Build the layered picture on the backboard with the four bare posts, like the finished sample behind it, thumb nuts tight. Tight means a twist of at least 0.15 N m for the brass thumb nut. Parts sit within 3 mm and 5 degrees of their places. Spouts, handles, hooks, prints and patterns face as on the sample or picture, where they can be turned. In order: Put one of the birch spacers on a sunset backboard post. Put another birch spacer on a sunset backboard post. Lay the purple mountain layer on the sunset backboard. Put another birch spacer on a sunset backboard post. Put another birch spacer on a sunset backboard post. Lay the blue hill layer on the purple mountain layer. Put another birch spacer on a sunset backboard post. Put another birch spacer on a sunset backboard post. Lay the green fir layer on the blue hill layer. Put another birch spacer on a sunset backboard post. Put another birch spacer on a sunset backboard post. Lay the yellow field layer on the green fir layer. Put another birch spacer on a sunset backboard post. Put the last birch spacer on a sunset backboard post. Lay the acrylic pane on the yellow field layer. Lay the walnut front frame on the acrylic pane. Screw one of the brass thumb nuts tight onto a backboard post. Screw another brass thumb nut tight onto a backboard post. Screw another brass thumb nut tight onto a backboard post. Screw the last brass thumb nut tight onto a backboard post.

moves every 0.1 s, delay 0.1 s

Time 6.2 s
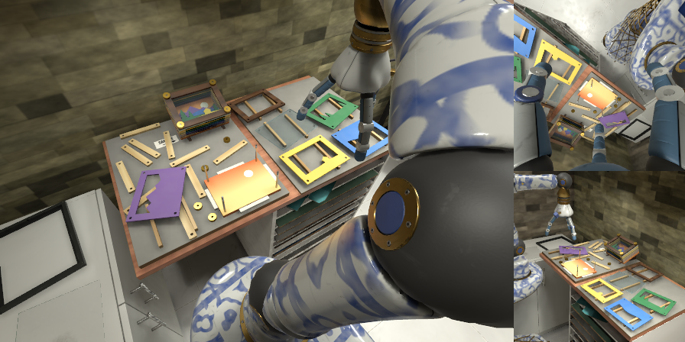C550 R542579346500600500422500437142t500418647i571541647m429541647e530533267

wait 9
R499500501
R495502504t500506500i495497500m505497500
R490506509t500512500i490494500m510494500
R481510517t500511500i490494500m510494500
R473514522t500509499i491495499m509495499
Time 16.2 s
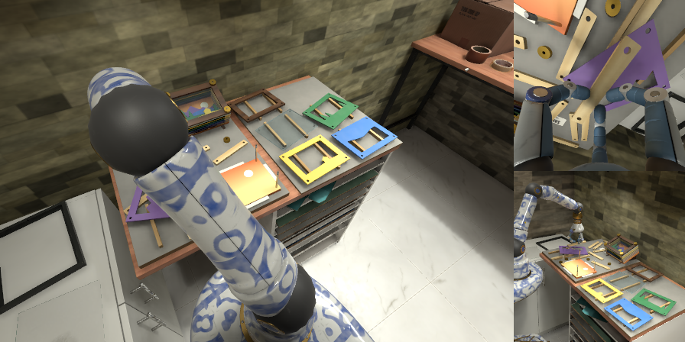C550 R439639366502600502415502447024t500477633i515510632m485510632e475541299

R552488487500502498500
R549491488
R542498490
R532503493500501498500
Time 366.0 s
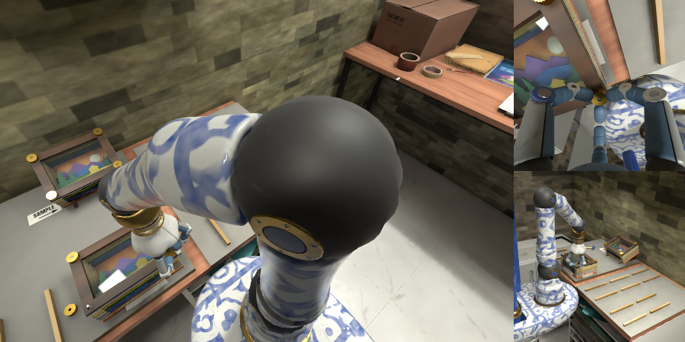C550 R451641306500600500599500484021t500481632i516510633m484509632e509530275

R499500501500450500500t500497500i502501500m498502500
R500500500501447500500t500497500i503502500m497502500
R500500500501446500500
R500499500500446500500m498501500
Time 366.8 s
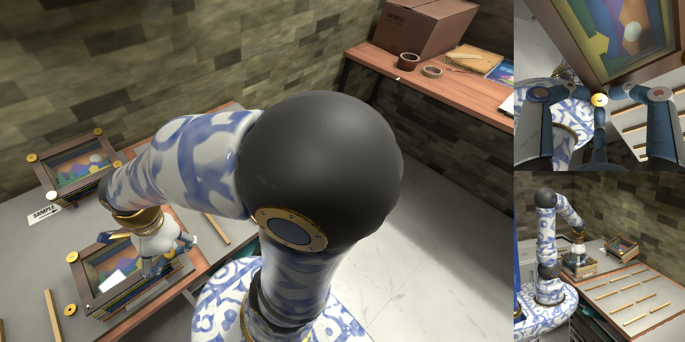C550 R451641306500600500514500599030t500477633i520512633m480512632e509530276

R500500500500445500500
R500500500500446500500
R500500500501446500500
R500499500501446500500
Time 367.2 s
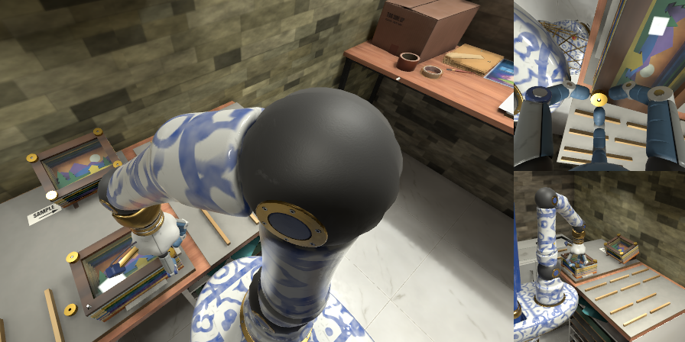C550 R451641306500600500436500577031t500476633i520512633m480512632e510530276

R500499500500445500500
R500500500500445500500
R500500500500446500500
R500500500500446500500
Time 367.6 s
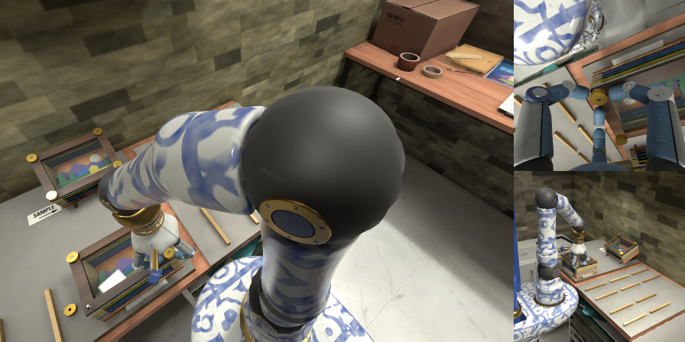C550 R451641306500600500400500504031t500476633i520512633m480512632e510530277

R500500500501446500500
R500500500501446500500
R500500500500446500500
R500500500500446500500
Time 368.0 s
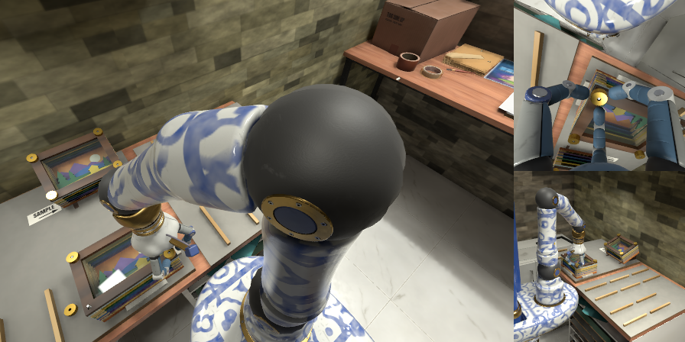C550 R451641306500600500430500429031t500476633i520512633m480512632e510530278

R500500500501446500500
R501499500501446500500
R500499500501446500500
R500500500500445500500
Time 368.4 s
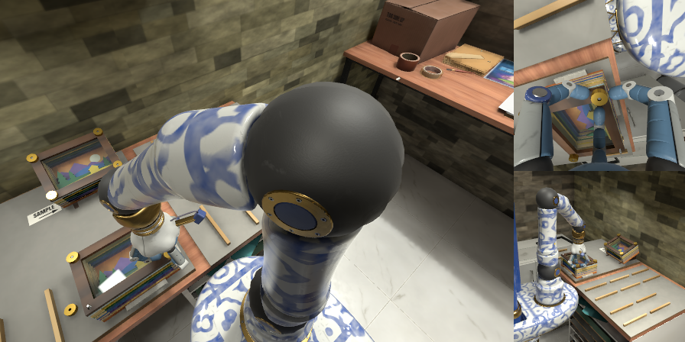C550 R451641306500600500506500400031t500476633i520512633m480512632e511530278

R500500500500447500500t500503500i498498500m502499500
R500500500500456500500t500505500i496497500m504498500
R500500500501467500500t500505500i496497500
R500501501500481500500t500504500i495498500m504498500
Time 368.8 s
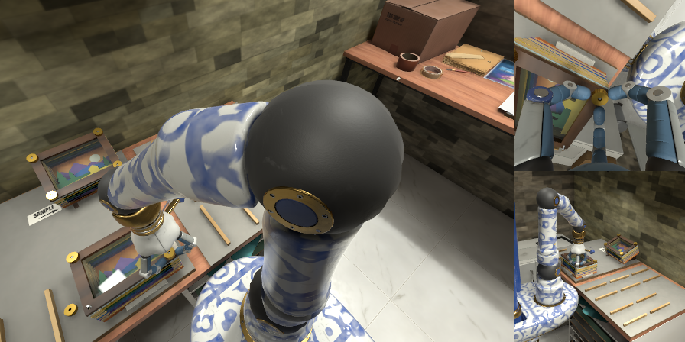C550 R451641306500600500570500429025t500479632i518510633m482510632e510530278

R500501500500496500500t500503500i499500500m504498500
R500501500500513500500t500499500m500499500
R500500500500527500500t500500499i497497498m502498498
R500500500500540500500t500502498i493496496m505497497
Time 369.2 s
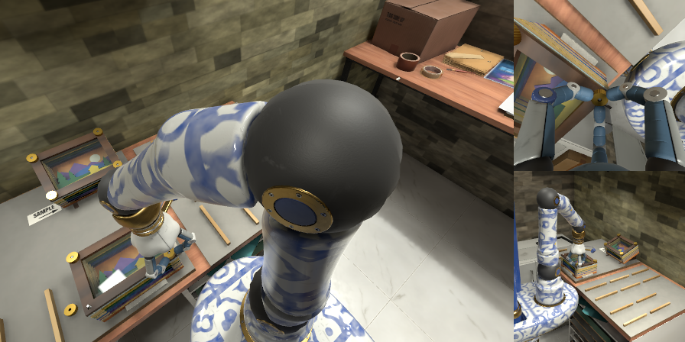C550 R451641306500600500568500427022t500481633i517510633m484509633e510530278

R500501500500550500500t500505497i492495495m507496496
R500500500500553500500
R500500501500555500500t500504498i493497496
R500500501499554500500
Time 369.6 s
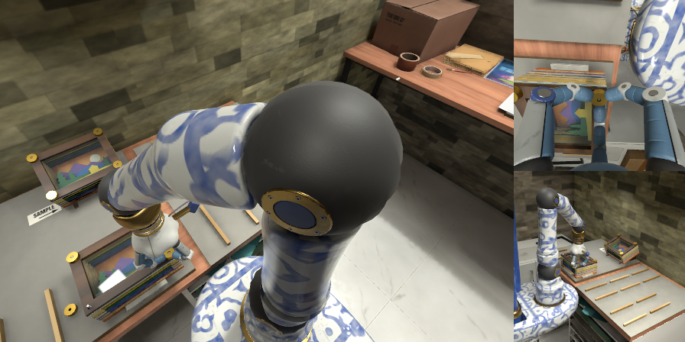C550 R451641306500600500500500400019t500482632i516508632m485509632e510530278

R500500500499555500500
R500501500500555500500m505496496
R500501500500554500500
R500500500499554500500
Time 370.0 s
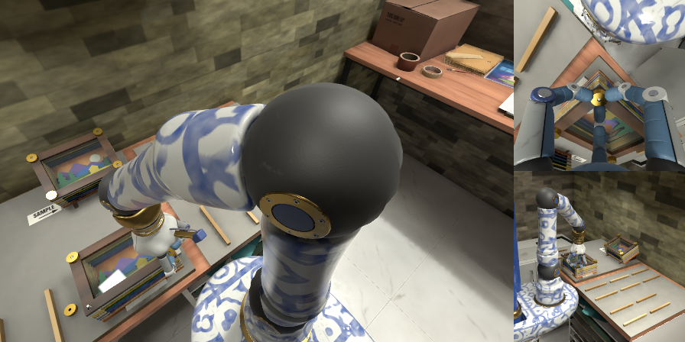C550 R451641306500600500425500434019t500482632i516508632m485509632e510530277

R500500500499555500500
R500500500500555500500
R500500500500554500500
R500501500500554500500
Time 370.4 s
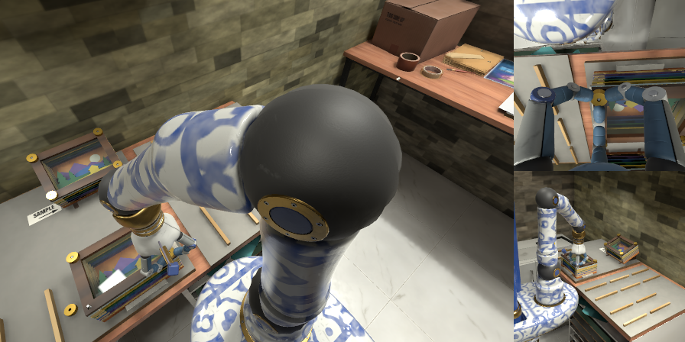C550 R451641306500600500401500511019t500482632i515508632m485509631e510530277

R500501500499555500500
R500500500499555500500
R500500500500555500500
R500501500500554500500
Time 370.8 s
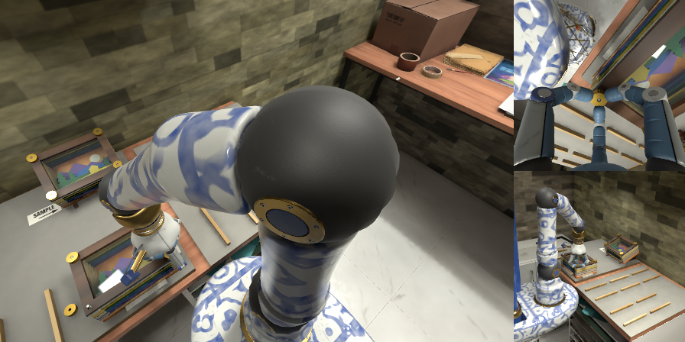C550 R451641306500600500441500581019t500482632i515508632m485509631e509530277

R500500500500554501500
R500500500500554500500
R500501500500554500500
R500501500500554500500
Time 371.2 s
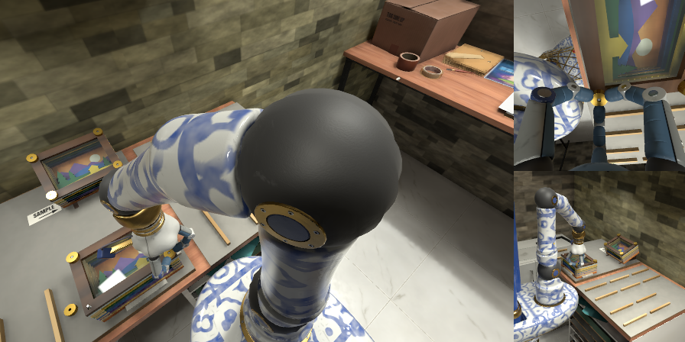C550 R451642306500600500520500598019t500482632i515508632m485509631e509530276

R500500500500555500500
R500500500500554500500
R500500500500554500500
R499501500500554500500
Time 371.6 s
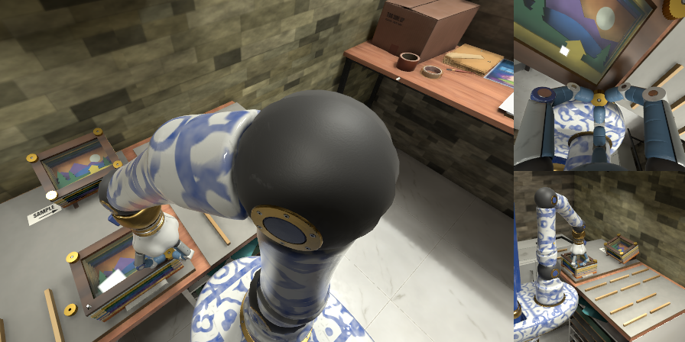C550 R451642306500600500586500551019t500482631i515508632m485509631e509530275

R499501500500553501500
R499500500500545501500
R500500500499534500500m504494497
R500500500499519500500
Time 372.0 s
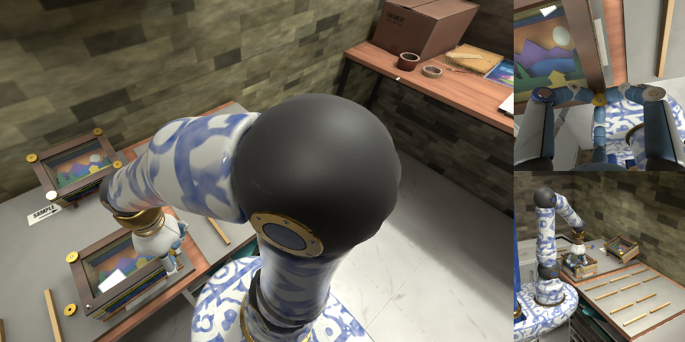C550 R451642306499600500598501481019t500482631i515508632m485509631e509530275

hold
hold
Rt500502499i495499498m503496498
R499500500500498499500t500501499i498499499m501499499
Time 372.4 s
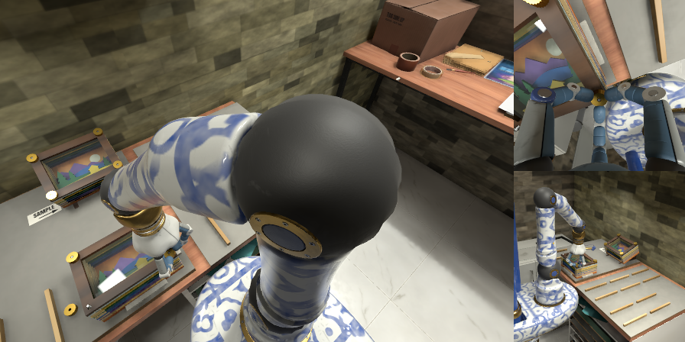C550 R451642306499600500595500470019t500482631i516508632m485509631e509530275

R499499500501487500500t500499500i501500500m499500500
R499499500501473500500t500499500i501501500m499501500
R500500500500460500500t500498500i501501500m498501500
R500500500500450500500t500497500i502500500
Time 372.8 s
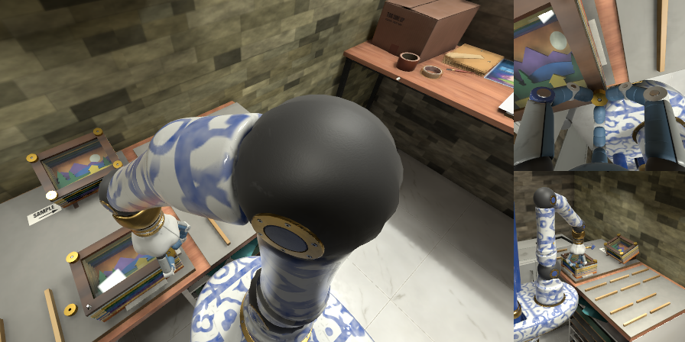C550 R451641306500600500600500499022t500481632i517510633m484510632e509530275

R500500500501447500500t500497500i503501499m497502500
R500500500501446500500m498501500
R500500501500446500500t500498500i502501500
R501500500500446500500i501501501m499501501
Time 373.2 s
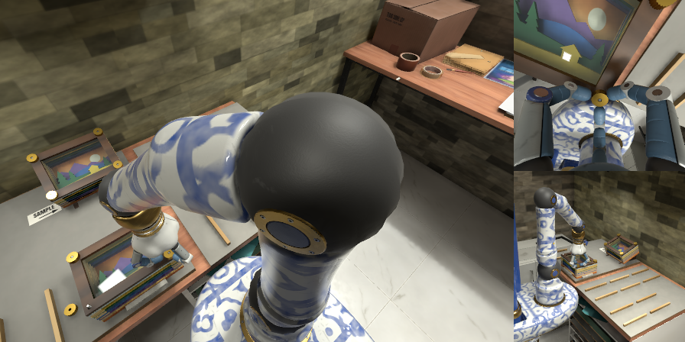C550 R451641306499600501569500572028t500478632i520510632m481511632e509530276

R501499500500446500500t500499501i501501501m499501501
R500499500501446500500t500499501
R500500500501446501500m499500500
R500500500500446500500i500501500
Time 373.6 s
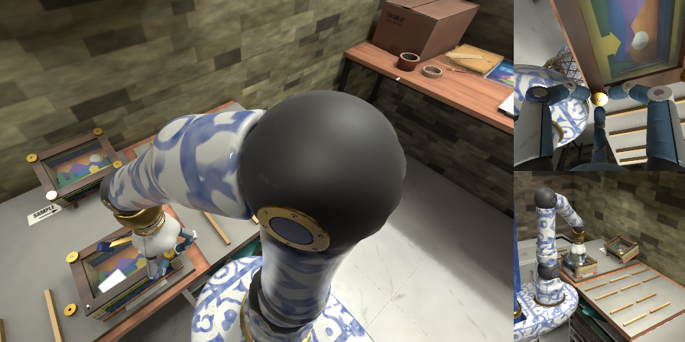C550 R451641306499600500493500600030t500476632i520511633m480512633e510530276

R500500500500446500500
R500500501501446500500
R500500500501446500500
R500500500500445500500
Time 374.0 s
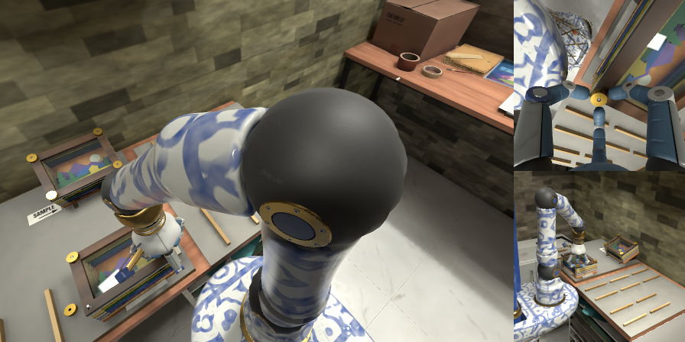C550 R451641306499600500421499562031t500476633i520512633m480512632e510530277

R500500500500446500500
R500500500501446500500
R500500500501446500500
R500500500501446500500
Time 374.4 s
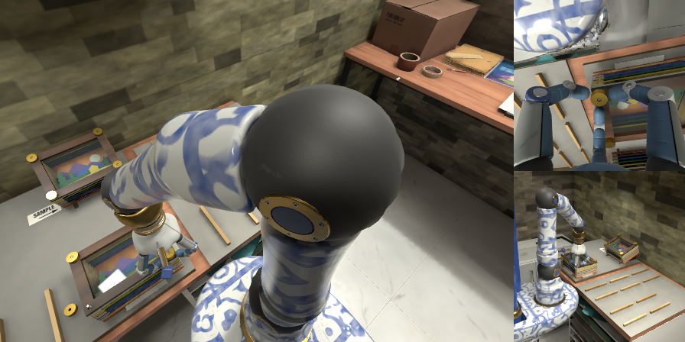C550 R451641306499600499402499483031t500476633i520512633m480512632e510530277

R500499500500446501500
R500499500500446501500
R500500500501446500500
R500500500501445500500
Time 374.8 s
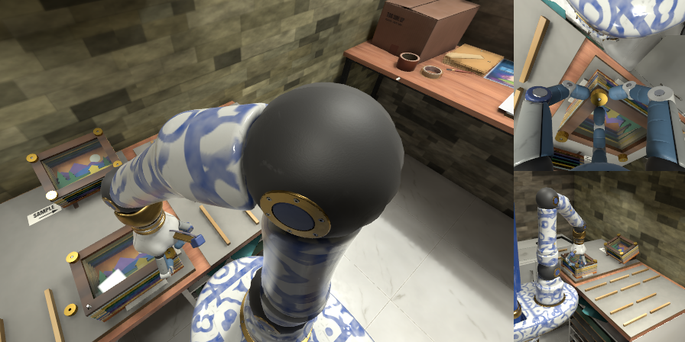C550 R451641306499600499446498416031t500476633i520512633m480512632e510530278

R500500500501446500500
R500500500501448501500t500503500i498499500m502499500
R500500500501455501500t500505500i496497500m504498500
R500500500501467500500t500505500
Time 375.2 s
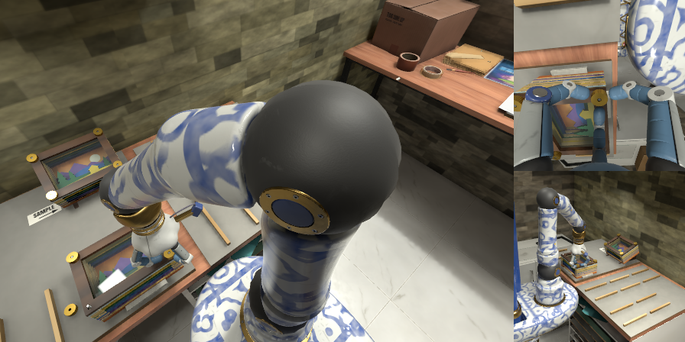C550 R451641306500600499524499403029t500478633i520511633m480511632e510530278

R500500500500482500500t500504500i496497500m504498500
R500501500500496500500t500501500i495498500m504498500
R500501500500510500500t500498500i500500499m504498500
R500500500500523500500t500501498i496498497m503498498
